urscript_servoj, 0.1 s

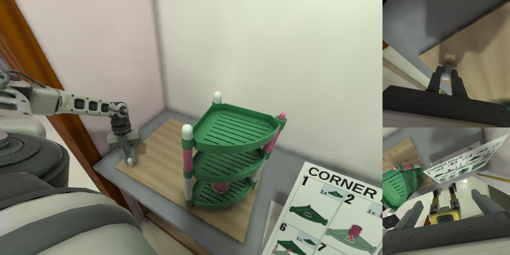R joints 150 22 -120 84 -36 97 -130, 389 -106 507, 0 0 -100, 0 -100 0, 110. L joints 64 88 -101 81 -69 68 -141, 261 516 40, -19 -28 -94, 83 -56 0, 22. Torso joints 468. Base. Head 40 39. Camera 105 55 552, 59 50 -63, 64 -76 0
servoj([2.6253, 0.3800, -2.0868, 1.4580, -0.6348, 1.6980, -2.2659]) # right
rq_move(0) # right
servoj([1.1129, 1.5433, -1.7575, 1.4211, -1.2009, 1.1849, -2.4603]) # left
rq_move(204) # left
set_torso([0.468])
set_base([0.000, 0.000, 0.0000])
set_head([0.7002, 0.6880])

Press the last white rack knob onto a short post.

servoj([1.1414, 1.4298, -1.7097, 1.2821, -1.1930, 1.2623, -2.4413]) # left
rq_move(255) # left
set_base([0.000, 0.000, -0.0003])
